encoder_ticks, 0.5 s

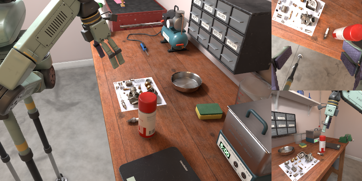R joints 99 111 -39 112 -56 108 9, 516 -172 263, 30 -2 -95, 38 -92 13, 106. Torso joints 590. Camera 440 -883 645, 19 78 -59, 97 -24 -1
3177,3313,1603,3326,1413,3281,2148,106,590

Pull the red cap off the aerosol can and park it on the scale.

3176,3318,1574,3311,1320,3273,2341,102,590
